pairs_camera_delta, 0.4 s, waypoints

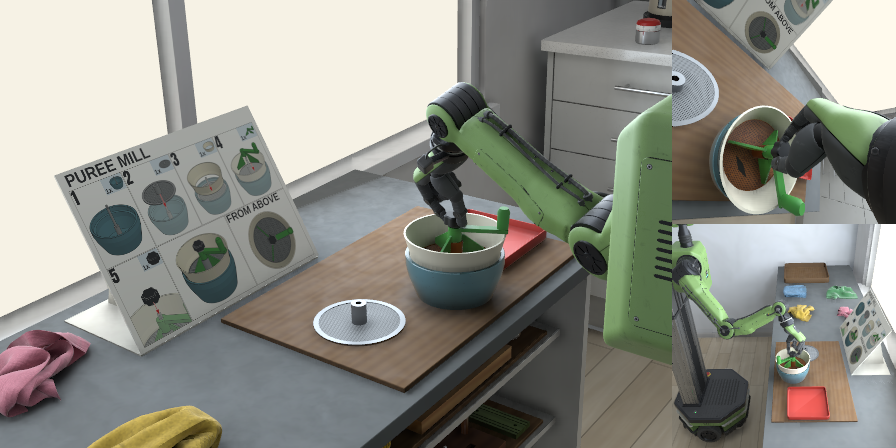R 185 -12 1562, 41 80 43, -53 -17 83, 13, tips 16 25 124, 16 64 125, 6 44 63, -10 42 56. Base. Camera 764, -5 -92 -40

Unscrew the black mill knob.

position x=+1 y=+3 z=+0 rotation rx=+8.8 ry=-18.0 rz=-19.2 grip=-13 thumb thumb_x=+1 thumb_y=+37 thumb_z=-15 index index_x=+5 index_y=-31 index_z=-15 middle middle_x=+0 middle_y=+0 middle_z=-1 ring ring_x=+0 ring_y=+0 ring_z=+0 | base forward=+0 left=+0 turn_left=+0.0
